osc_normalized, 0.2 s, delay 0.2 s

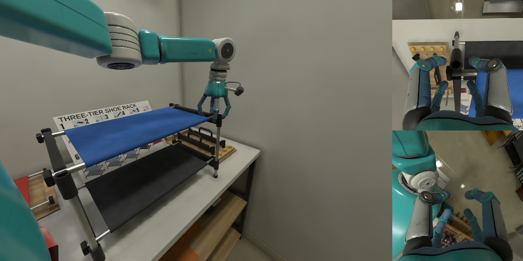R -81 -306 709, -1 -19 -98, -100 0 1, 40, tips 0 -27 123, 27 0 123, 0 27 123, -27 0 123. L 574 376 276, 0 9 -100, -71 -70 -6, 59, tips 0 36 123, 36 0 123, 0 -37 123, -36 0 123. Base. Head 43 23. Camera 144 63 439, 67 63 -39, 68 -73 0

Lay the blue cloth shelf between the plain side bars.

[0.000, 0.000, 0.000, 0.000, 0.000, 0.000, 0.36, 0.000, 0.000, 0.000, 0.000, 0.000, 0.000, 0.000, 0.000, 0.000, 0.000, 0.000, 0.000, 0.003, 0.003, 0.056, 0.000, 0.000, 0.000, 0.05, 0.000, 0.000, 0.000, 0.000, 0.000, 0.000, 0.000, 0.000, 0.000, 0.000, 0.000, 0.000, 0.000, 0.000, 0.000, 0.000, 0.000]
